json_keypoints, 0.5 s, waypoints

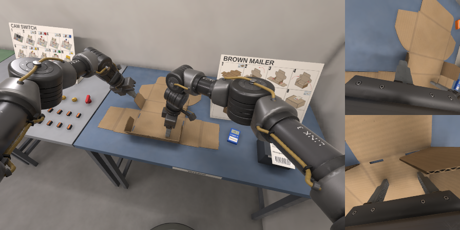R 583 27 836, 3 13 -99, -98 18 0, 78. L 743 215 884, 25 -39 -89, -17 -92 35, 0. Base. Head 2 50. Camera 123 2 1465, 65 2 -76, 3 -100 0
{"right": {"points": [580.3, 11.2, 954.7, 631.3, 18.5, 835.9, 535.2, 36.0, 835.8]}, "left": {"points": [712.9, 261.0, 990.8, 741.1, 205.3, 887.8, 744.5, 223.7, 880.7]}, "base": [0.0, 0.0, 0.000], "head": [0.028, 0.869]}

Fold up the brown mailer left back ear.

{"right": {"points": [580.9, 9.6, 939.8, 632.1, 17.6, 820.9, 535.4, 35.0, 821.0]}, "left": {"points": [698.2, 166.7, 965.4, 728.3, 123.7, 857.0, 731.8, 143.1, 852.2]}, "base": [0.2, 0.0, 0.000]}
